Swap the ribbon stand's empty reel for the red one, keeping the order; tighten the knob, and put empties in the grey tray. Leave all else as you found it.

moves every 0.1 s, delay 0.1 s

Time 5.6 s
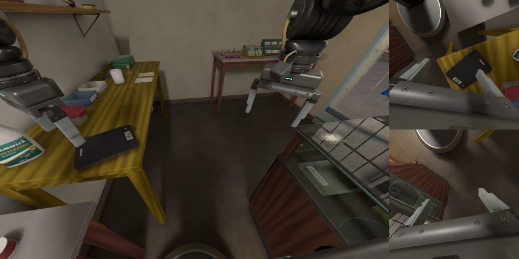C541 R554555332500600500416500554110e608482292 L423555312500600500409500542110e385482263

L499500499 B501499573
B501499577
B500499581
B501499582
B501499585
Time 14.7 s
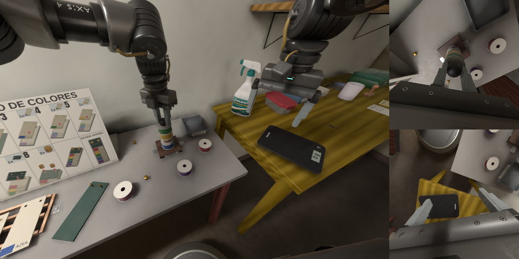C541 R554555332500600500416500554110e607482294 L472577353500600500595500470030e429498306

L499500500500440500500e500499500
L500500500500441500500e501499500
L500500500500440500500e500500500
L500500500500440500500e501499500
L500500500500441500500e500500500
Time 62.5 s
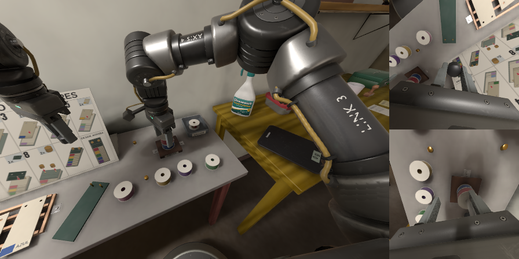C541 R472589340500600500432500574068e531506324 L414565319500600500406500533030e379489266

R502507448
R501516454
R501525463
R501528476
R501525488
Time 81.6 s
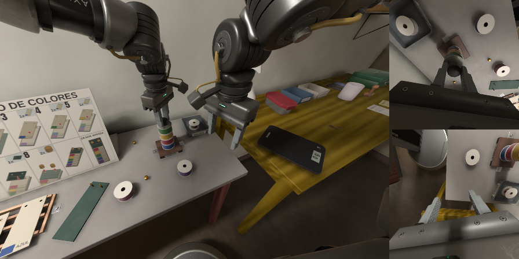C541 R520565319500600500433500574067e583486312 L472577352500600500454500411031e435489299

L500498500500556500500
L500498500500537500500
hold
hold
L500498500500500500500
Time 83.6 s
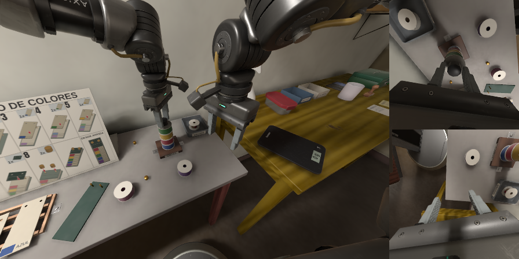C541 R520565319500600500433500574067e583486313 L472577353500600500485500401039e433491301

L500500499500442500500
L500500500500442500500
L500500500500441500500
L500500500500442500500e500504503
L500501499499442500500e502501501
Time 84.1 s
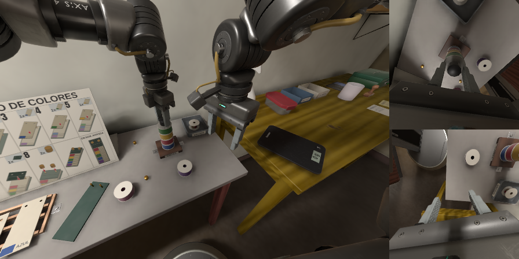C541 R520565319500600500433500574067e583486312 L472577352500600500577500436039e429497305

L500500499500442500500e502499500
L501500500500442500500e501500500
L500500500500441500500e500500501
L500500500500442500500e501500500
L500500500500442500500e500500501
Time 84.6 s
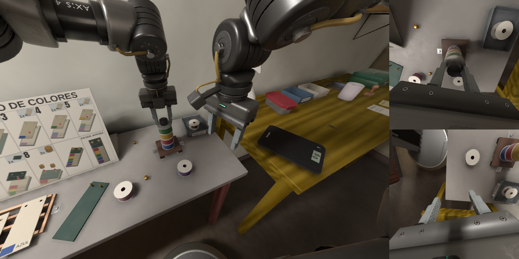C541 R520565319500600500433500574067e583486312 L472577352500600500595500532039e429498306

L500500500500442500500e500500500
L500500500500442500500e500500500
L500500499500442500500e500501500
L500500499500441500500e500499499
L500500500500441500500e500500500
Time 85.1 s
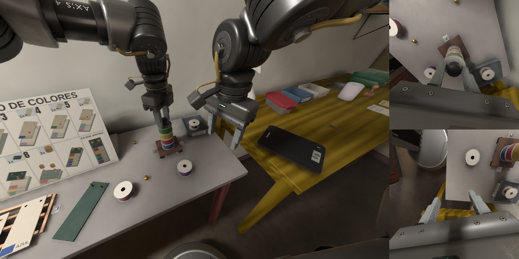C541 R520565319500600500433500574067e583486312 L472577352500600500522500597039e429497306

L500500500500442500500e500500500
L500500500500442500500e500500500
L500500500500441500500e499501501
L500500500500441500500e500500500
L500500500500442499500e498502501
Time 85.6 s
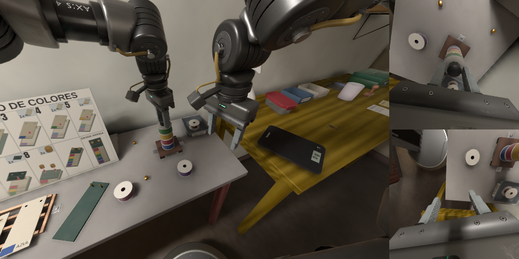C541 R520565319500600500433500574067e583486313 L472577352500600500428500569039e429498306

L500500500500444500484e498503502
L500500500500461500500
hold
L500500500500516500500
L500500500500542500500e504491493
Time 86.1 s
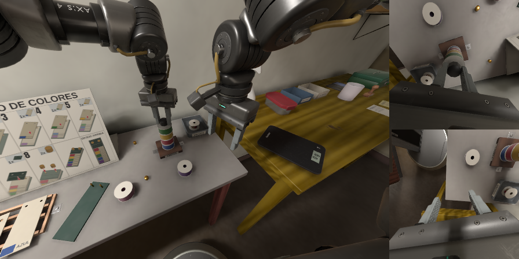C541 R520565319500600500433500574067e583486313 L472577352500600500401500513030e429499307

L500500500500557500500
L500500500500560500500
L500500500500559500500e507488490
L500500500500559500500
L500500500500560500500
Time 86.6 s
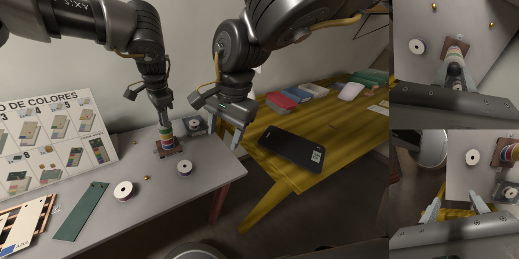C541 R520565319500600500433500574067e583486313 L472577353500600500456500590030e431494303

L500500500500560500500
L500500500500560500500
L500500500500559500500e505495496
L500500500500559500500e502498498
L500500499500560500500e501499499
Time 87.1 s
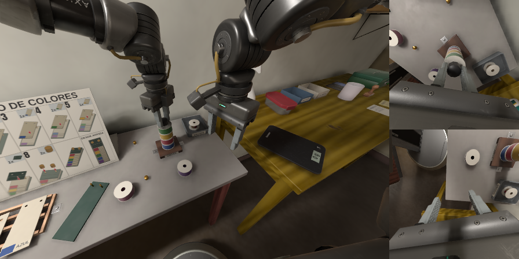C541 R520565319500600500433500574067e583486313 L472577353500600500556500583030e434490299

L500500499500559500500e501499499
L500500499500560500500e500500500
L500500499500560500500e499501501
L500500499500561500500e499501501
L500500499500560500500e500500500
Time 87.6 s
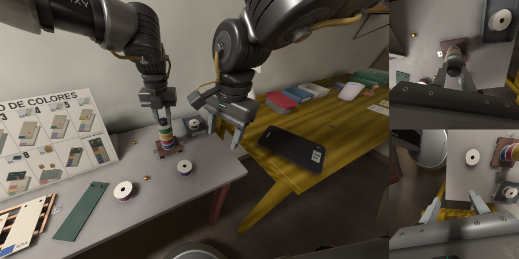C541 R520565319500600500433500574067e583486312 L472577352500600500600500494030e435489299

L500500499500560500500e500500500
L500500500500559500500e500500500
L500500500500560500500e501499500
L500500500500559500500e500499499
L500500500500560500500e499500500
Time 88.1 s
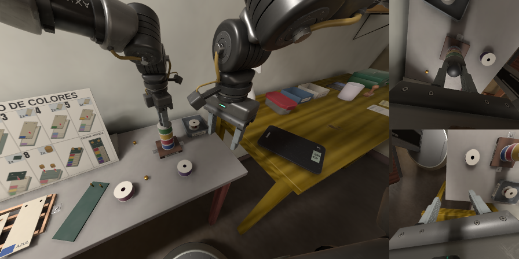C541 R520565319500600500433500574067e583486313 L472577353500600500544500410030e435490299

L500500500500560500500e498501501
L500500500500560500500
L500500500500560500500e500499499
L500500500500560500500
L500500500500560500500
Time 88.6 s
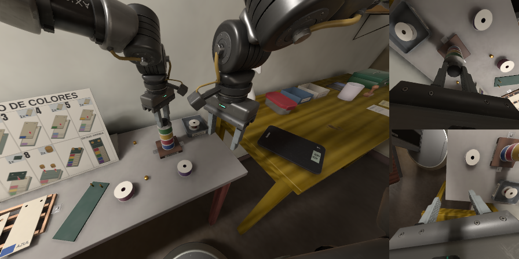C541 R520565319500600500433500574067e583486313 L472577353500600500445500417030e435489299

L500500500500556500500
L500500500500537500500
hold
L500500500500503500500
hold
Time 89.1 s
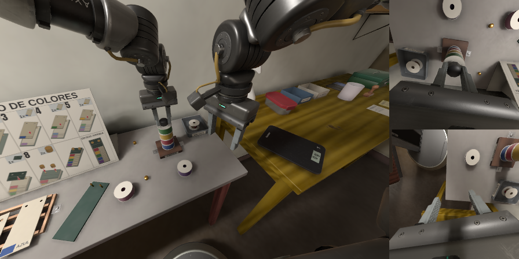C541 R520565319500600500433500574067e583486313 L472577352500600500406500466030e438487296

hold
L500500500500496500510
L500500500500490500508
L500500500500472500500
L500500500500454500500
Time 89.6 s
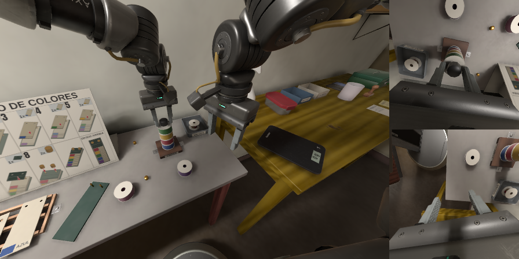C541 R520565319500600500433500574067e583486313 L472578352500600500409500458040e438487297

L500500500500444500500
L500500500500442500500
L500500500500442500500
L500500500500442500500
L499500499500442500500
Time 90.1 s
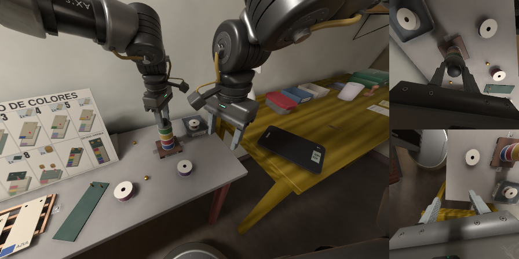C541 R520565319500600500433500574067e583486313 L472577353500600500485500401038e434491301

L499500500500442500500
L500500500500441500500
L500500500500442500500
L501500499500441500500
L500500499500441500500e499504503
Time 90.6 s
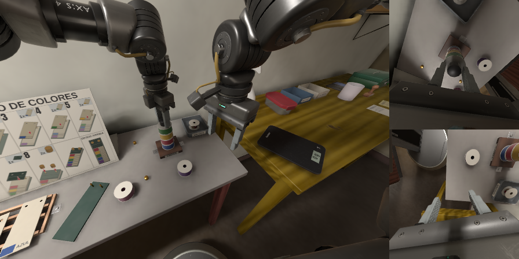C541 R520565319500600500433500574067e583486313 L472577352500600500576500435038e429497305

L500500500500442500500e502499499
L500500500500442501500e502499499
L501500500500441500500e502499500
L500500500500442500500e500500500
L499500500500441500500e500500500
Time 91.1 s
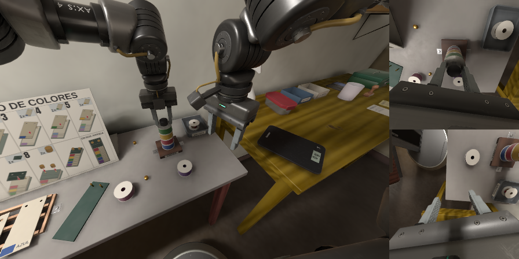C541 R520565319500600500433500574067e583486313 L472578353500600500595500532038e429498306

L500499499500442500500e500500500
L500499499500441500500e500500500
L500500500500441500500e500499499
L500500500500441500500e500500500
L500500500500442500500e500500500
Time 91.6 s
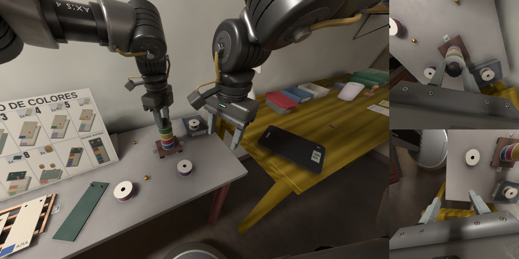C541 R520565319500600500433500574067e583486313 L472577353500600500521500598038e429498306

L500500500500442500500e500500500
L500500500500441500500e500501501
L501500500500442500500e500500500
L500500500500442500500e499500500
L500500500500442500500e500499499
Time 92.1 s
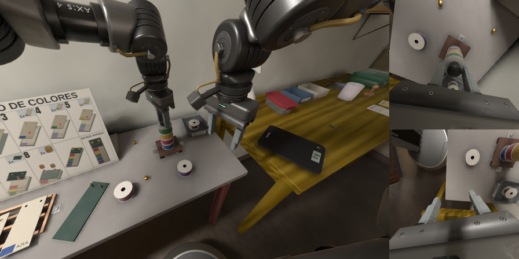C541 R520565319500600500433500574067e583486313 L472577353500600500428500569038e429498306

L500500499500445500485
L500500499500461500500
hold
L500500500500516500500
L500500500500542500500e504491493
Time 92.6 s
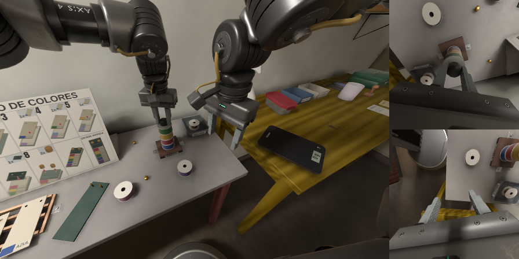C541 R520565319500600500433500574067e583486313 L472577352500600500401500513030e429499307

L500500500500557500493
L500500500500560500500
L500500500500560500500e506488491
L500500500500560500500
L501500500500559500500
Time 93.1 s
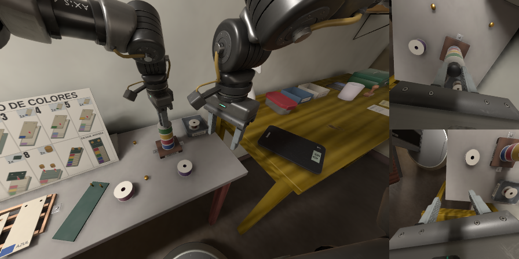C541 R520565319500600500433500574067e583486312 L472577352500600500456500590030e431494303

L501500500500559500500e509490491
L501500500500560500500
L501500499500560500500e506494495
L500500499500560500500e501499500
L500500499500560500500e499501502
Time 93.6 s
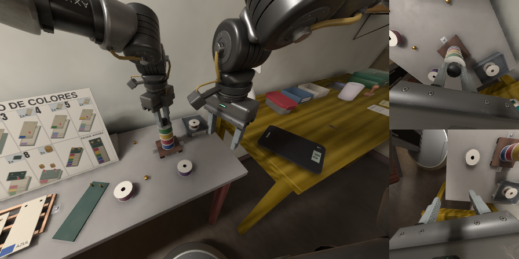C541 R520565319500600500433500574067e583486312 L472577353500600500556500583030e435490299

L500500499500560500500
L500500499500559500500e502500500
L500500499500560501500e501501501
L500500499500560500500e500501501
L500500499500560500500e501500500
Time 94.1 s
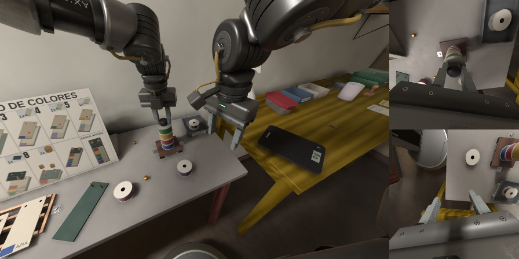C541 R520565319500600500433500574067e583486312 L472578352500600500600500493030e434490299

L500500499500559501500e500501501
L500500499500560500500
L500500499500559500500e501499499
L499500499501560500500e500501500
L499500499500559500500e498502501
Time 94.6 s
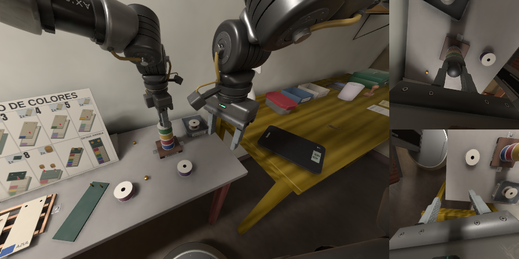C541 R520565319500600500433500574067e583486313 L472578353500600500544500410030e435489299

L499500499500560500500e500500500
L499500500500560500500e500500500
L499500500500560500500e500499500
L499500500500560500500
L499500500500560500500e504495495
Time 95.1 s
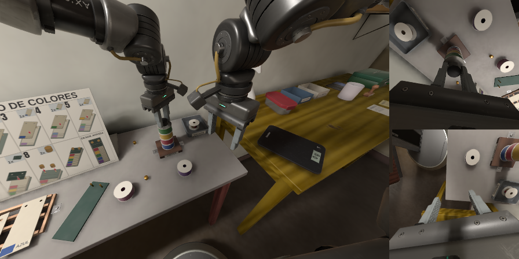C541 R520565319500600500433500574067e583486313 L472578352500600500445500417030e435490299

L499500500500556500500
L500500500500537500500
hold
hold
hold
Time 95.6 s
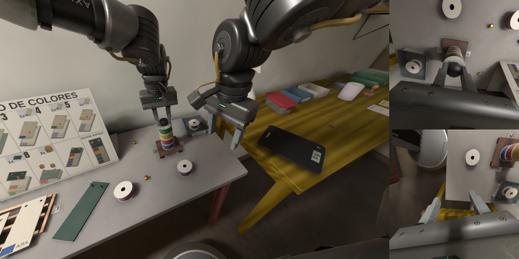C541 R520565319500600500433500574067e583486313 L472578352500600500406500466030e437487297

L500500500500497500510
L500500500500490500508
L500500500500472500500
L500500500500454500500
L500500500500444500500
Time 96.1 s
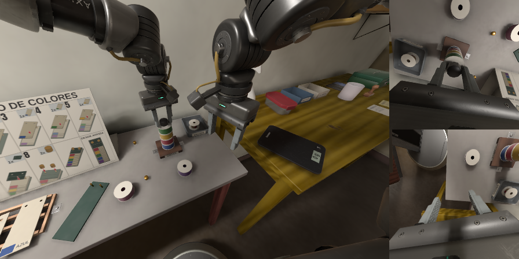C541 R520565319500600500433500574067e583486313 L472578352500600500418500443038e437488298

L499500500501442500500
L500500500501442500500
L500500500500442500500
L500500500500441500500
L500500500500441500500
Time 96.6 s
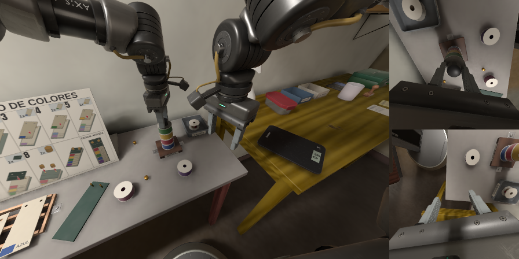C541 R520565319500600500433500574067e583486313 L472578353500600500505500400038e432493302

L500500500500442500500
L500500499500441500500
L500500500500442500500e497505504
L500500500500442500500e499502501
L500500500500442500500e501498499
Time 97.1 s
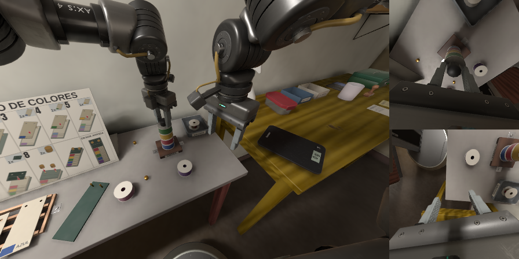C541 R520565319500600500433500574067e583486312 L472578352500600500588500453038e429498306

L500500499500442500500e500500500
L500499499500442500500e500500500
L500500500500442500500e500500500
L500500500500441500500e500500500
L500500500500441500500e501499499
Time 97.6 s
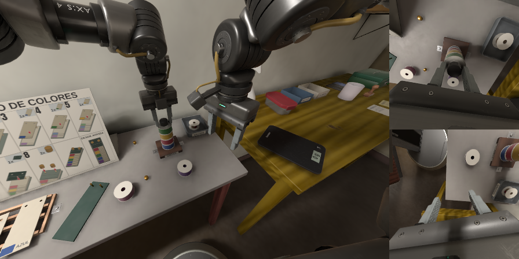C541 R520565319500600500433500574067e583486312 L472578353500600500587500550038e429498306

L500500500500441500500e500501500
L500500500500441500500e500500500
L500500499500441500500e500499500
L500500500500442500500e500500500
L500499500500442500500e500500500
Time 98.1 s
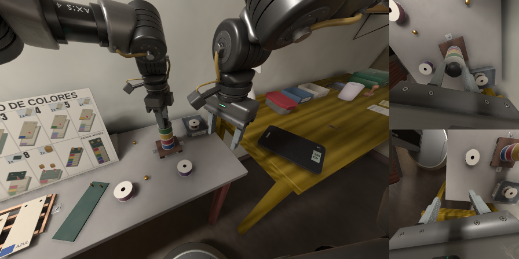C541 R520565319500600500433500574067e583486312 L472578352500600500502500600038e429498306

L500500500500441500500e500501501
L500500500500441500500e500499500
L500500500500441500500e500499499
L500500500500442500500e499501500
L500500499500444500485
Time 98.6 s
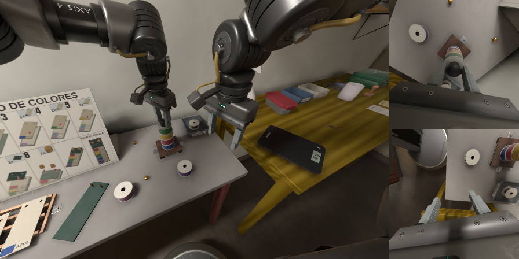C541 R520565319500600500433500574067e583486313 L472578353500600500416500554038e429498306

L500500500500460500500
L500500500500480500500
L500500500500493500500
hold
hold
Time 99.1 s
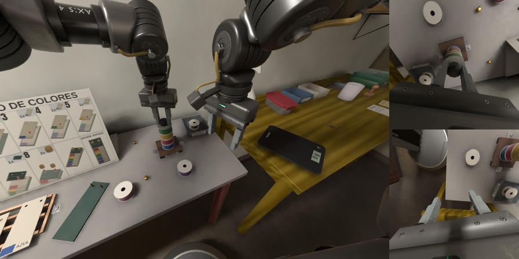C541 R520565319500600500433500574067e583486313 L472578352500600500400500508030e428500308

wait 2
L500500500500523500500e502494496
L500500500500546500500
L500500500500559500500
L500500500500560500500e506488491
L500500500500559500500
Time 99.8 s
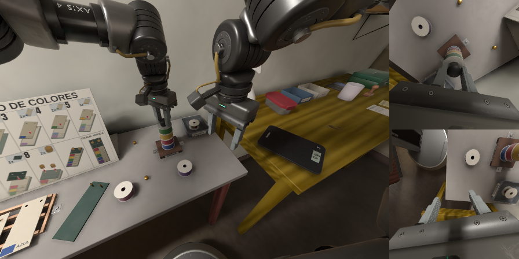C541 R520565319500600500433500574067e583486313 L472578353500600500417500556030e429497306

L500500500500559500500
L500500500500498500500e500500500
hold
L501500500500482500492
hold
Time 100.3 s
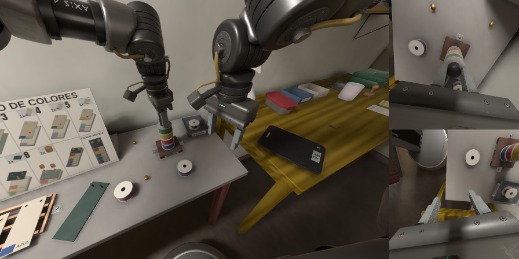C541 R520565319500600500433500574067e583486313 L472578352500600500445500584031e430495304

hold
L501500500500513500500
L501500500500526500500
L501500500500529500500
L501500500500525500500
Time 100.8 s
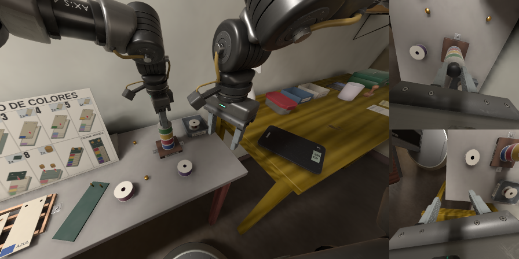C541 R520565319500600500433500574067e583486313 L472578352500600500465500594030e431494303

L501500500500520500500
L501500500500516500500
L500500500500511500500
hold
hold
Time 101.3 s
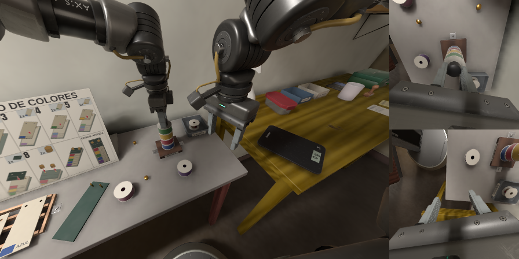C541 R520565319500600500433500574067e583486313 L472578353500600500489500599031e432493302

hold
hold
L499500500501502500510
L499500500501502500509
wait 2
L500498500500501500531
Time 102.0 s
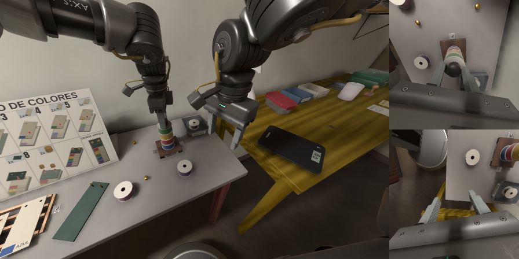C541 R520565319500600500433500574067e583486313 L472578353500600500491500600039e432493302

L500490500
L500481499
L498472495
L494470488e498481481
L487476477
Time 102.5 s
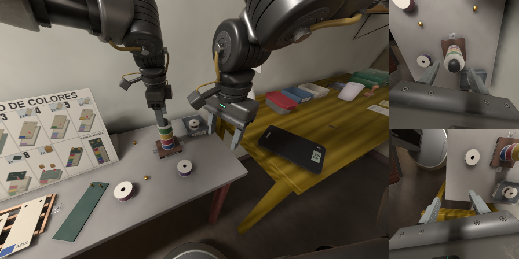C541 R520565319500600500433500574067e583486312 L471571352500600500491500600070e432490299

L481485468
L481493468
L485498476
L493500487
L498500496
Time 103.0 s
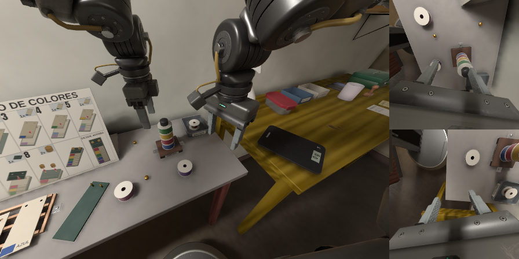C541 R520565319500600500433500574067e584486313 L464564339501600501491499600070e421482290

hold
L500500500
hold
hold
hold
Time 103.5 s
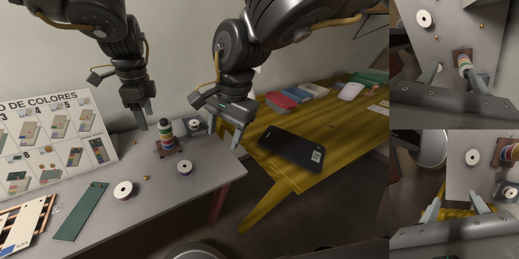C541 R520565319500600500433500574067e583486312 L463564338500600501491500600070e420482289

hold
hold
hold
hold
hold
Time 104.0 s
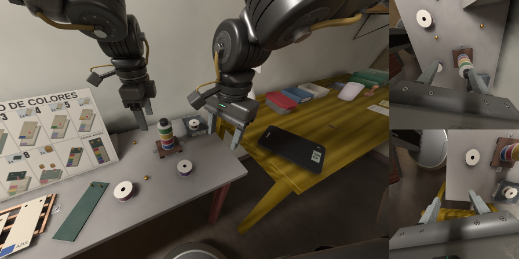C541 R520565319500600500433500574067e583486312 L463564338500600500491500600070e420482289

hold
hold
hold
hold
hold
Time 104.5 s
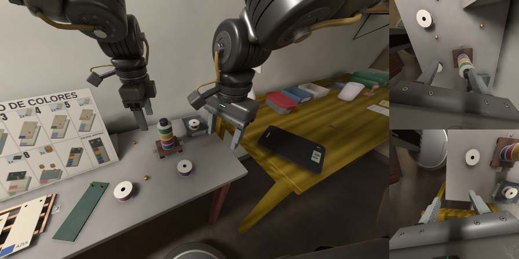C541 R520565319500600500433500574067e583486312 L463564338500600500491500600070e420482289

done
